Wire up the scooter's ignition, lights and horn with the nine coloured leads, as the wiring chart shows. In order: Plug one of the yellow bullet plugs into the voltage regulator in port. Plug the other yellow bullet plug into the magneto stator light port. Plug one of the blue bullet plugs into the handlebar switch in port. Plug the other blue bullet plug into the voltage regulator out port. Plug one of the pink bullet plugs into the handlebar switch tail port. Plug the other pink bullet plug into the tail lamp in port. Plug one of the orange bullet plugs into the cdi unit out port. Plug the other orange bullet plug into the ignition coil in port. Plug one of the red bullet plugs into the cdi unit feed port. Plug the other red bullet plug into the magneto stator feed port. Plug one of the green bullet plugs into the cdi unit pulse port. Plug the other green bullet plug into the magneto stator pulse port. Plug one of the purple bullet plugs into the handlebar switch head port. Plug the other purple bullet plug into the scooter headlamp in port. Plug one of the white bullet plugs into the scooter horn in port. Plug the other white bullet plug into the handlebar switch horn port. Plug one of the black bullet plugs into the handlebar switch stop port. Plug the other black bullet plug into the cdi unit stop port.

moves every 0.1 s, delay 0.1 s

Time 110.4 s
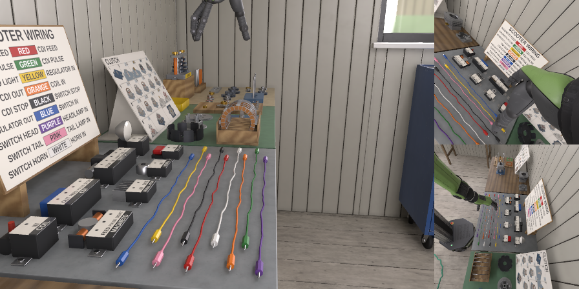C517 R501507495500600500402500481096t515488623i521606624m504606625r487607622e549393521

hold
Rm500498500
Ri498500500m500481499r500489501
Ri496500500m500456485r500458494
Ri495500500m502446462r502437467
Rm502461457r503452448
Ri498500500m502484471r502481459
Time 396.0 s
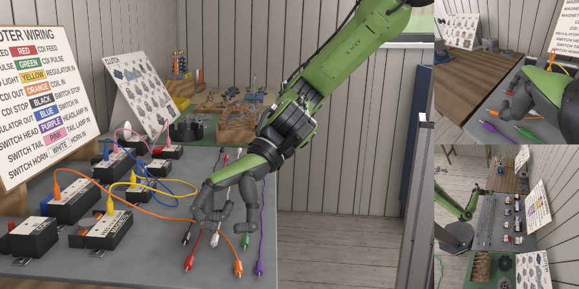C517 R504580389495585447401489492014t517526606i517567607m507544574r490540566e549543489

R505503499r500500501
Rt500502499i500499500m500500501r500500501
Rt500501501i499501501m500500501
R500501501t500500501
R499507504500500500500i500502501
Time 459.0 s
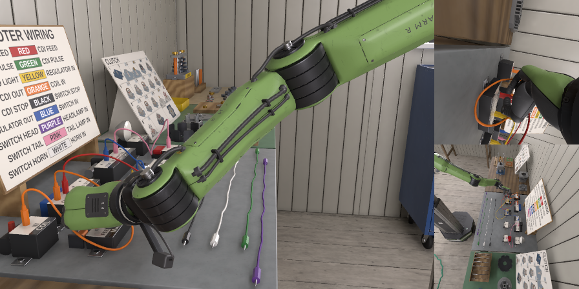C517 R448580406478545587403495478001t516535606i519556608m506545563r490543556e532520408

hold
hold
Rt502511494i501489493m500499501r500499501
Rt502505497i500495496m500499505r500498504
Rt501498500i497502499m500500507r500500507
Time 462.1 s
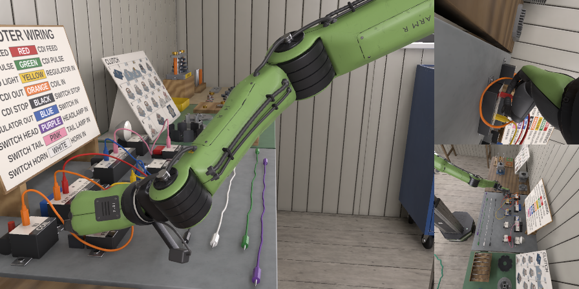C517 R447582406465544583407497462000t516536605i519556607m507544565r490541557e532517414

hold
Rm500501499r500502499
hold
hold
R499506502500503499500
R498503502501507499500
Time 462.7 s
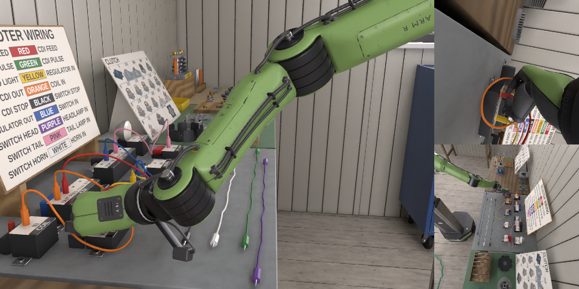C517 R447582406463545581408497460000t514536605i519556608m506545562r490544555e531516416

R498501502501508499500
R499500501500508499500
R500499501500508499500
R501499501500508499500
R501498501500506499500
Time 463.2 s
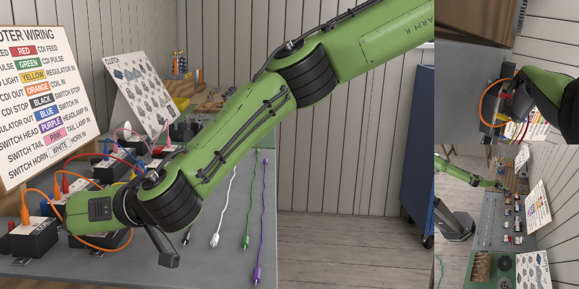C517 R447582406476545586404497474000t515535606i519556608m507545562r490544555e532520410

R501498501500504499500
Rt504514493i503488492m500499503r500499503
Rt502504498i500499497m500499506r500499505
Rt501496501i499507500m500498507r500497508
Rt501495502i499508500m500500504r500499506
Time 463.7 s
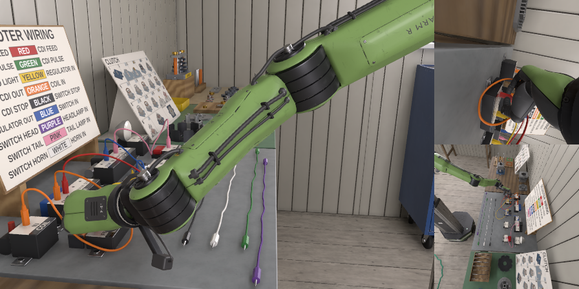C517 R448581406480545587402498479001t517535606i518557607m507544567r490542559e532521407

Rt501495502i499507501m500500502r500499505
R500500499500500500500t501498500i500503500m500500502r500499503
Rt500500499i500500501m500500505
R501499499i500499500
R502497493
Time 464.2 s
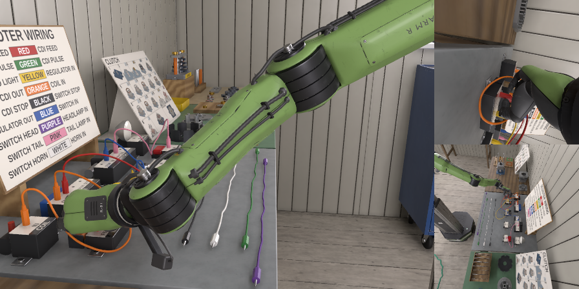C517 R448581406480545587402498479009t518530607i518564608m507544573r490540566e532521407

R503494487
R504487481
R505480479502501501500
R508472483505500503500
R511469488508499504500
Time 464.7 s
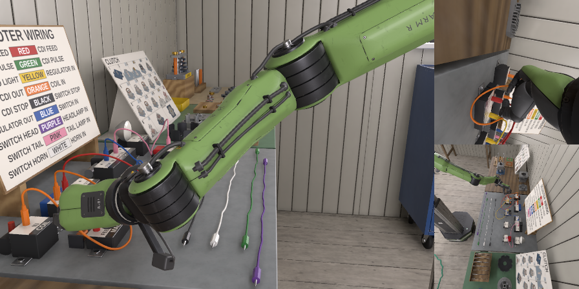C517 R450574398480543588402498479008t517530606i518564608m507544574r490540566e531519406

R517473490510495504500
R522479490510491503500
R527484491510490503500
R528485492510490503500
R527487494509491503500
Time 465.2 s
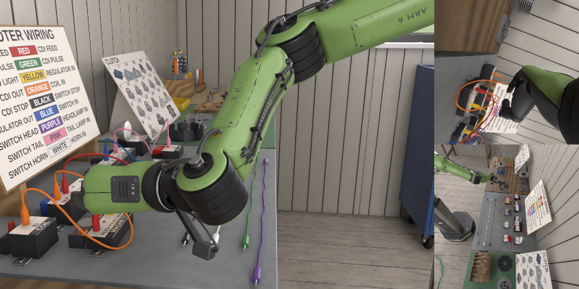C517 R460562392465526590406495465008t517530606i518564608m507544574r490540566e528511412

R525489495507492502500
R523491497506494502500
R519493498505495502500
R511495499
hold
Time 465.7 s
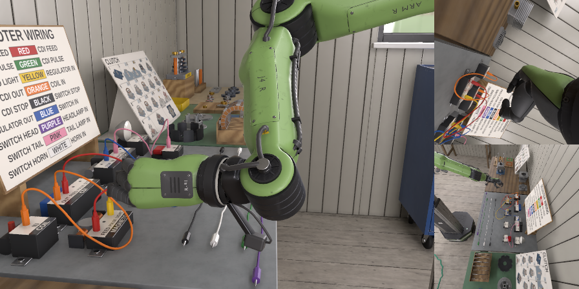C517 R471556390452514587412496452008t517530606i518564608m507544574r490540566e526502415

hold
R500500500500500500500
R500500500
hold
Rt500497504i499504506
Rt500486514i497516515
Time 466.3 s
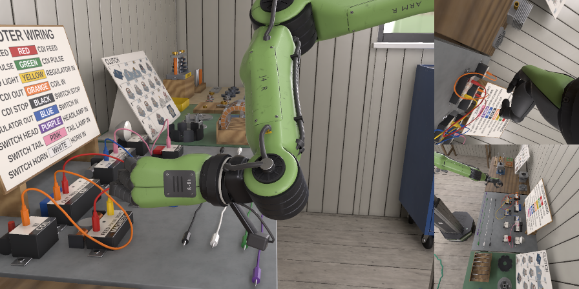C517 R472556390452513587412496452009t517530607i518564608m507544574r490540566e525501415

Rt501474518i497531516
Rt499466511i499534507
Rt499472502
Rt497485498i501509498
hold
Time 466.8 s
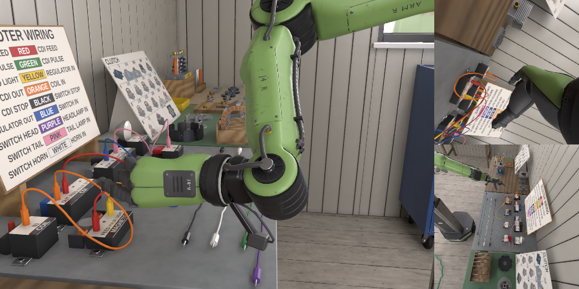C517 R471556390452513587412496453068t517491624i515604624m507544575r490540566e525501415

Rt499498499
Rt500499500
hold
hold
hold
hold
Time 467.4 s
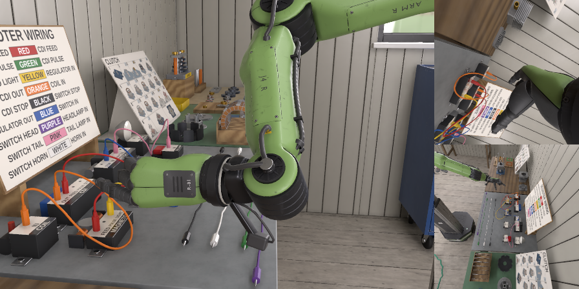C517 R471556390452514587412496452071t515488623i515605623m507544575r490540566e525501415

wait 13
B497500494
B492500483
B486500468
R500500504 B480501455
B475501444
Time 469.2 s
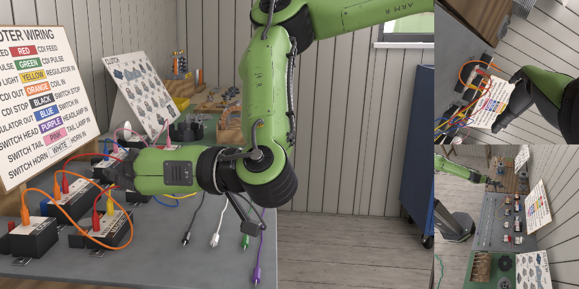C517 R471556405458513590409496458071t515488623i515605623m507544575r490540566e526501423

R501500503 B471502436
B468502429
B466502425
B465502424
B465502425
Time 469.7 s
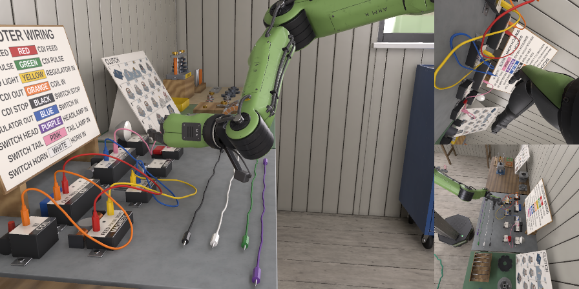C517 R480556467482513597402496482071t515488623i515605623m507544575r490540566e537501468

B467502428
B470502435
B474502443
B479501455
B485501468
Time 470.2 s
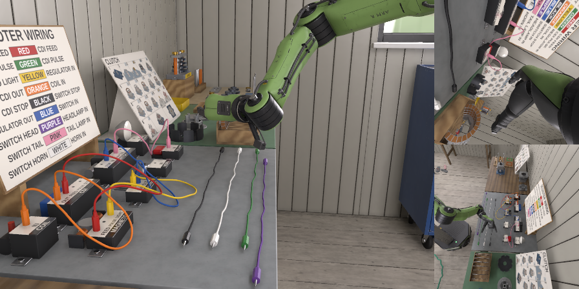C517 R503556523506514599400496507071t515488623i515605623m507544575r490540566e559501512

R499499497 B491501481
hold
R498499497
hold
R500500500
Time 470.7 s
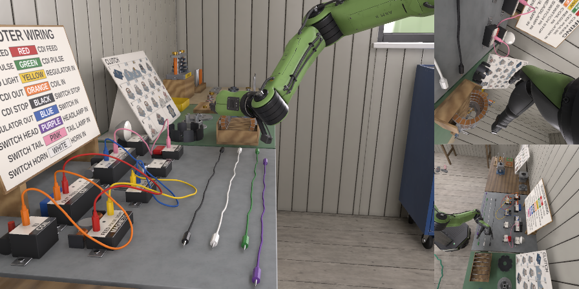C517 R508556532511514598401496511071t515488623i515605623m507544575r490540566e567501522

hold
hold
hold
hold
hold
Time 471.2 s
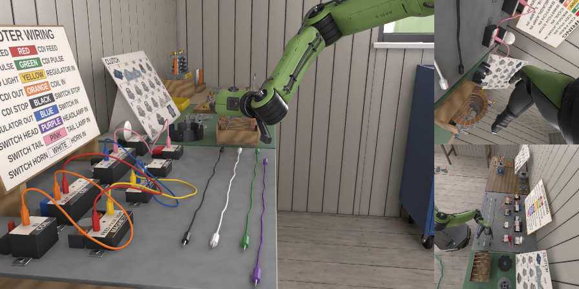C517 R508556532511514598401496511071t515488623i515605623m507544575r490540566e566501521

hold
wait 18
R507505496500497497500t500505501i500488502
R514511493500493495500t500511501i500481502
R522518491497490494500t500512501i500484501
R527524491494490495500t500513500i500488500
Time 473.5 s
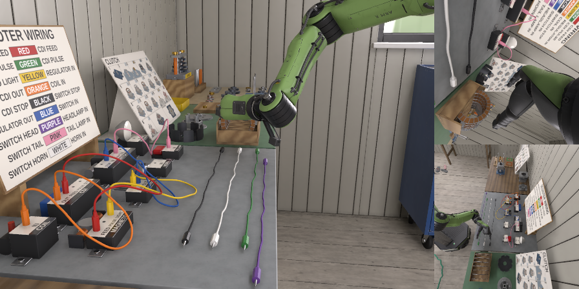C517 R512559530505514599400501504055t515496624i515590625m507544575r490540566e567500522

R526526494489494500500t500512500i500488500
R522525498486499504500t500512500i500488500
R517522500486503507500t500512500i500488500
R513519501486505508500t500511500i500488500
R509515501488505507500t500509500i500495500
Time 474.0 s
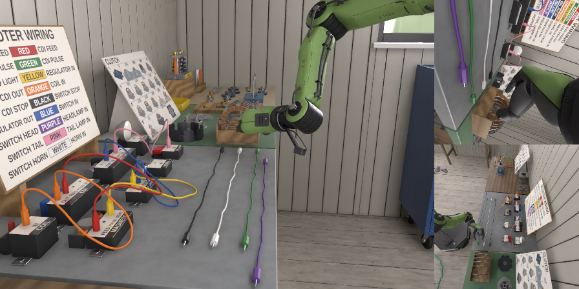C517 R523573528498534594400496499027t515515624i515571625m507544575r490540566e570498525

R508512501490504506500t500509500i500495500
R506510501492503506500t500510500i500497500
R505507501494503504500t500506499i501490498m500500499r500500499
R503504501497502502500t500502500i500498500m499500500r499500500
R501502500t500505499i500495499r500501500
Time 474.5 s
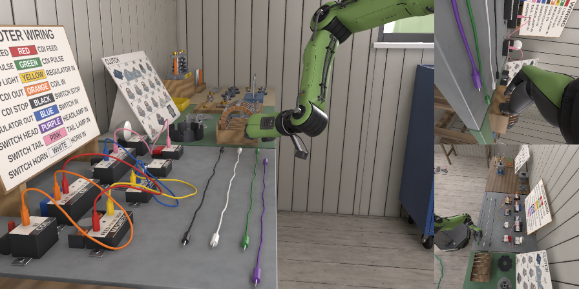C517 R527579529500548588401487507009t516528624i516560625m507544574r490540566e573500527

Rt501516495i502487495m500500497r500501498
Rt499501500i499503500m501500500r501500500
R500501500499500500500i499508502m500500501r500499501
R500508504498500499500
R500515507496501498500t500497501
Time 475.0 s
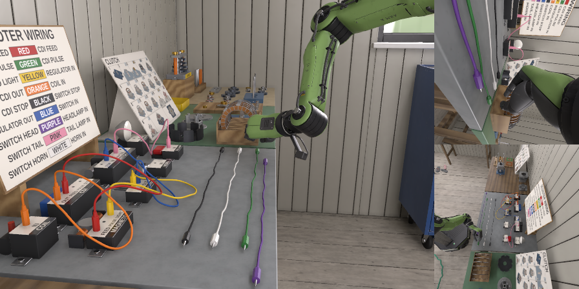C517 R527580529500549587401487507006t515531624i516562625m506544574r490540566e573501527

R500519507495501497500
R500519506495501496500
R500515503496501497500
R500511501497501498500
hold
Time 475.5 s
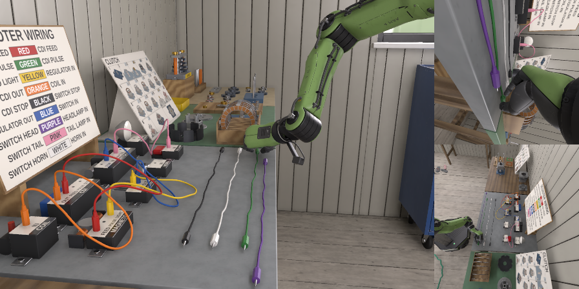C517 R527589532505556583401493510009t515530624i516563625m506544575r490540566e578506528

R501502500
Rt503500500
Rt504500500
hold
Rt503504500i500496500
hold
Ri501495500
Rt503505500i501493499
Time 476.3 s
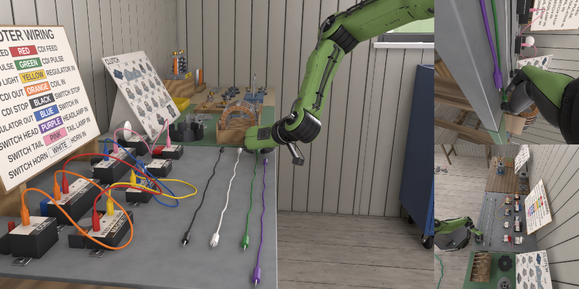C517 R527589532505556583401494510007t512532624i515563626m506544574r490540566e578507529

Ri501492499
Rt502504500i501492499
Rt502505500i501492499
Rt502502499i501494498
Rt503507497i502489496m500500498r500501498
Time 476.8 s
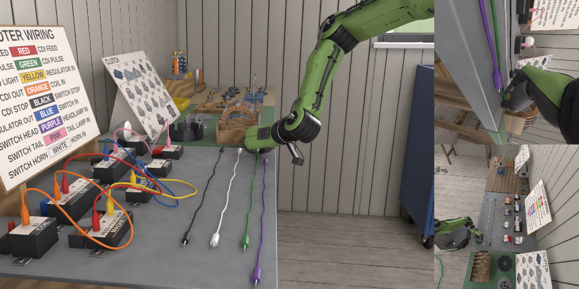C517 R527589532505556583401494511001t513535625i515560627m506544574r490540566e578507528

Rt503512496i503484494m500500497r500500497
R500500500t503514496i503483494m500500497r500500497
R501496500501499501500m500500497r500500497
R501491500502499502500m500500497r500500497
R501485500504499503500t502510497i502489496m500500497r500500497
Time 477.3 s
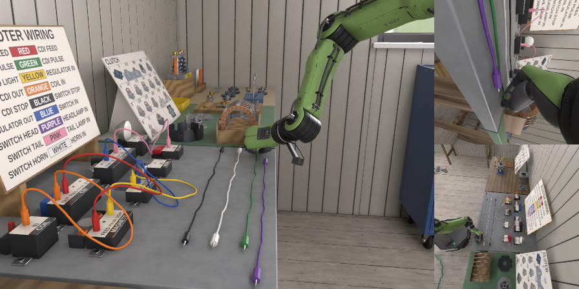C517 R527588532504556583401493510000t514536624i516558626m506544571r490540563e578506529

R501480499506499504500t501506498i501493498m500500497r500500497
R501475499508498505500m500500497
R500478499507499504500t501507498m500500497r500501498
R500489499504500502500t501508498
Rm500500498r500502499
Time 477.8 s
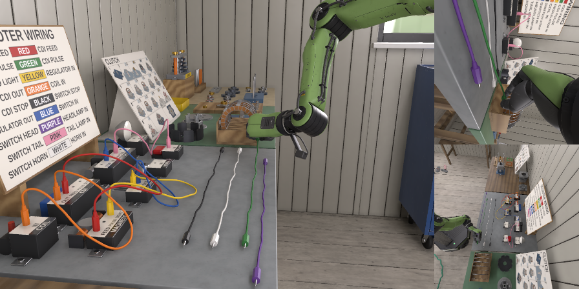C517 R527578532498547588401485506001t514535624i516558626m506544566r490541558e572498527

Rm500500499
hold
R497496496501499500500
R491491488502497499500
R485486479502495500500
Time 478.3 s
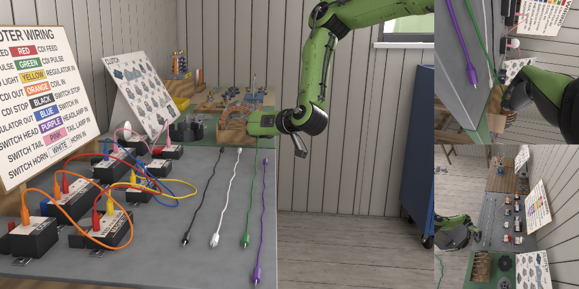C517 R526576531497545589401484505001t514535624i516558626m506545565r490543557e572498527

R480482472501495501500
R476480469499496503500
R473479468496497506500
R471479468493499508500
R470480469490501509500
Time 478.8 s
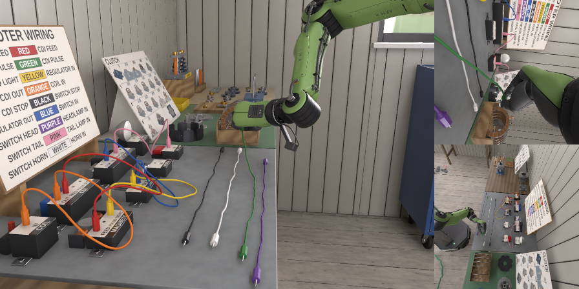C517 R513566515489547588402479499001t514535624i516558626m506545565r490543557e566497523

R470482471488501510500t500508497
R470483472487501510500t500509497i501491497
R472484474487501509500t501511496i502489496m500500499r500500499
R474485476487501509500t501509498i502491497
R476486479488500508500t501511497i501490497m500500498
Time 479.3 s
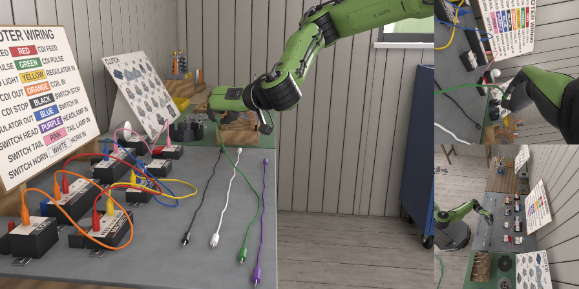C517 R497558499482564575407464509001t514535624i516557626m506545564r490543557e564502519

R479488482489500507500t501507498i501493498m500500499
R483490485490500506500t501508498
R487492487492500505500t501507498m500500501r500500501
R491494492495500503500
Rm500500502
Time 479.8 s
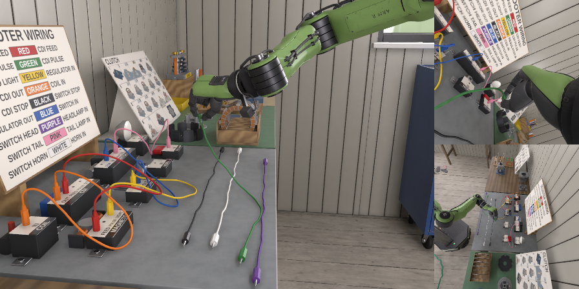C517 R488553490475574562411457517001t513535624i517558626m506545564r490543557e562506515

hold
hold
hold
R500500499
B501500500
B509500496
